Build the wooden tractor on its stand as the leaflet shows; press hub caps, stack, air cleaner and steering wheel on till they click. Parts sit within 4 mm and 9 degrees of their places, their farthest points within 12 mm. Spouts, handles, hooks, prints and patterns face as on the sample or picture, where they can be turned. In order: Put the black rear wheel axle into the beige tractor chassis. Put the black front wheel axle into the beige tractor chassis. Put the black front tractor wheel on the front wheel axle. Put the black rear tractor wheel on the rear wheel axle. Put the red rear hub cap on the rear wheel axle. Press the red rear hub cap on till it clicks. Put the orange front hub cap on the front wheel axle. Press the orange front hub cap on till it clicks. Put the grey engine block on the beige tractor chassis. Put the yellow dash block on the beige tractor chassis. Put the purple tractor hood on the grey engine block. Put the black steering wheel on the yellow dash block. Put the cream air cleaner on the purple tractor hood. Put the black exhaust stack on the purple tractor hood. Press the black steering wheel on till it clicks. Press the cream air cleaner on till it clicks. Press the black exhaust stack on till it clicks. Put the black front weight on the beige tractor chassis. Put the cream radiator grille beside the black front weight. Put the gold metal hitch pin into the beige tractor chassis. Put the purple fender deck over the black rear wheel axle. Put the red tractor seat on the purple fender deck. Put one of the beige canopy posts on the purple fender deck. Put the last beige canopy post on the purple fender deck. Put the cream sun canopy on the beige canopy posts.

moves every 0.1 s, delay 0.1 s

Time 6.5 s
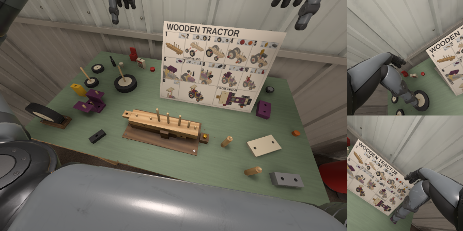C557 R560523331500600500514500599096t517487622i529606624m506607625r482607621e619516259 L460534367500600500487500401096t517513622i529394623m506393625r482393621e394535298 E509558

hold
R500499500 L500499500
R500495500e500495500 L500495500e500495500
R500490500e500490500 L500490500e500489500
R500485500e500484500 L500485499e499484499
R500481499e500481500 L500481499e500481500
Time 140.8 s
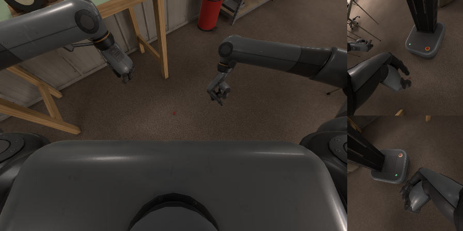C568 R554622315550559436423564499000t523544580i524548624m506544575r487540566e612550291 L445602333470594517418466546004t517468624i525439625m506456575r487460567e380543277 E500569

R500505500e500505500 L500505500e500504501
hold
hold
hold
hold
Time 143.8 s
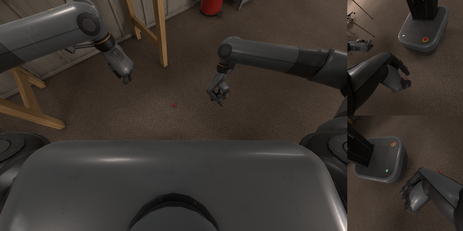C568 R554623315550559436423564499000t523544580i524548624m506544575r487540566e612551291 L445603333470594517418466546004t517468624i525439625m506456575r487460567e380543277 E500569

R500518500e500518500 L500518499e500519500
R500519500e500519500 L500519499e500519500
R500520500e500519500 L500520500e500519500
R500518500e500518500 L500518500e500518500
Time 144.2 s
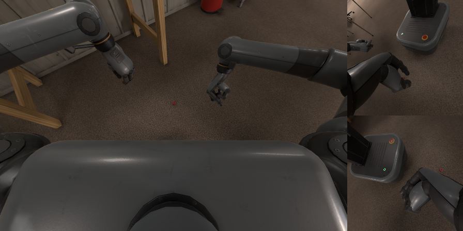C568 R554623315550559436423564499000t523544580i524548624m506544575r487540566e612551291 L445603333470594517418466546004t517468624i525439625m506456575r487460567e380543277 E500569

R500518500e500518500 L500518500e500518500
R500518500e500518500 L500518500e500518500
R500517500e501518500 L500517500e500518500
R500520500e500520500 L500520500e500520500
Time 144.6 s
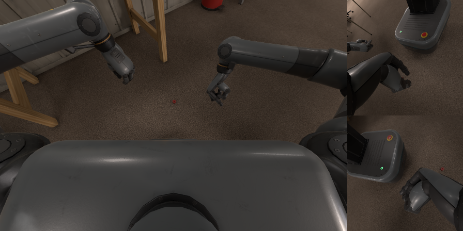C568 R554624315550559436423564499000t523544580i524548624m506544575r487540566e612551291 L445603333470594517418466546004t517468624i525439625m506456575r487460567e380543277 E500569

R500520499e500521500 L500521500e500521500
R500521499e500521500 L500521500e500521500
R500520500e500521500 L500520500e500521500
R500521500e500521500 L500521500e500521500
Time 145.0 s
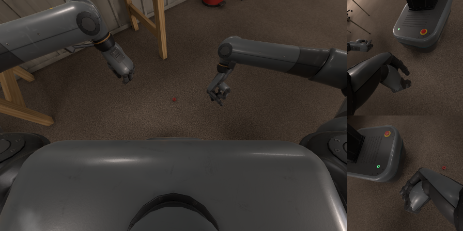C568 R554623315550559436423564499000t523544580i524548624m506544575r487540566e612550291 L445603333470594517418466546004t517468624i525439625m506456575r487460567e380543277 E500569

R500521500e500521500 L500521500e500521500
R500521500e500521500 L500520500e500521500
R500521500e500521500 L500521500e500521500
R500521500e500521500 L500521500e500521500
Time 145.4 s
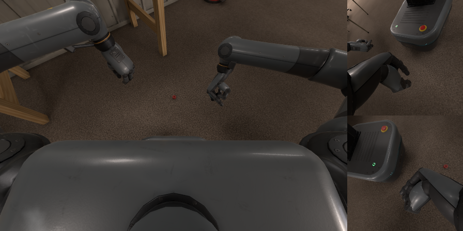C568 R554623315550559436423564499000t523544580i524548624m506544575r487540566e612552291 L445603333470594517418466546004t517468624i525439625m506456575r487460567e380544277 E500569

R500521500e500521500 L500521500e500521500
R500520500e500521500 L500520500e500521500
R500518500e500520500 L500519500e500520500
R500516500e501518500 L500516500e500518500
